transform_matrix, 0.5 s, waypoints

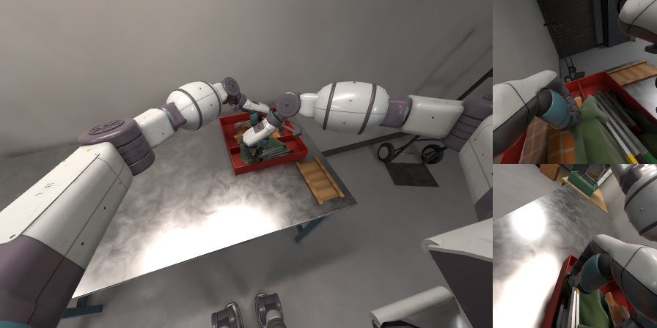R 597 -161 98, 2 1 -100, 5 100 1, 0, tips 22 49 152, 26 67 153, 9 55 78. L 741 -250 81, -28 -16 -95, -10 99 -13, 0, tips 20 -48 151, 25 -66 153, 8 -56 79. Base. Head -14 55. Camera 164 -18 672, 56 -14 -81, -25 -97 0
right matrix: -0.999 0.052 0.017 0.597 0.052 0.999 0.009 -0.161 -0.017 0.010 -1.000 0.098; gripper: 0.000; thumb: 0.022 0.049 0.152; index: 0.026 0.067 0.153; middle: 0.009 0.055 0.078
left matrix: -0.954 -0.105 -0.279 0.741 -0.062 0.986 -0.157 -0.250 0.292 -0.133 -0.947 0.081; gripper: 0.000; thumb: 0.020 -0.048 0.151; index: 0.025 -0.066 0.153; middle: 0.008 -0.056 0.079
base: 0.000 0.000 0.000
head: -0.250 0.951

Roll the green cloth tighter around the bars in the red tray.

right matrix: -0.997 0.051 0.065 0.599 0.051 0.999 0.007 -0.167 -0.064 0.010 -0.998 0.100; thumb: 0.025 0.076 0.140; index: 0.030 0.041 0.140; middle: 0.009 0.055 0.079
left matrix: -0.948 -0.093 -0.304 0.743 -0.048 0.987 -0.150 -0.252 0.314 -0.128 -0.941 0.081; thumb: 0.025 -0.075 0.140; index: 0.030 -0.041 0.141
head: -0.248 0.951
